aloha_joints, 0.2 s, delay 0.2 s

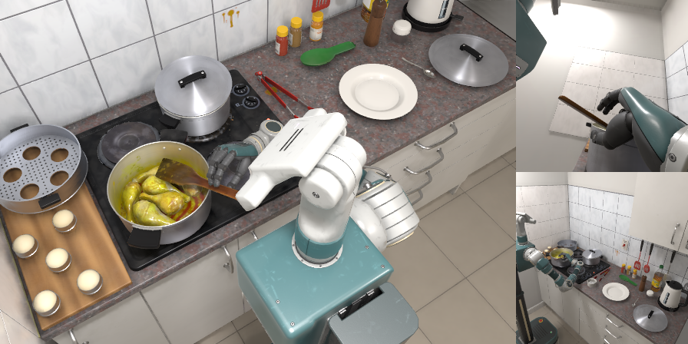R joints 25 32 -33 91 145 -78 -66, 398 0 134, -48 82 -32, 16 43 89, 40, tips 15 19 125, 24 74 125, 6 74 125, -10 40 66, -22 39 60. Torso joints 764. Base. Camera -182 248 1084, 49 -30 -82, -52 -85 -1
[0.436, 0.562, -0.575, 1.595, 2.530, -1.359, -1.156, 0.42, 0.015, 0.019, 0.125, 0.024, 0.074, 0.125, 0.006, 0.074, 0.125, -0.010, 0.040, 0.066, -0.022, 0.039, 0.060, 0.764, 0.000, 0.000, 0.000]

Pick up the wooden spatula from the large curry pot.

[0.418, 0.541, -0.554, 1.599, 2.503, -1.363, -1.146, 0.42, 0.015, 0.019, 0.125, 0.024, 0.074, 0.125, 0.006, 0.075, 0.125, -0.010, 0.040, 0.066, -0.021, 0.039, 0.060, 0.765, 0.000, 0.000, 0.000]
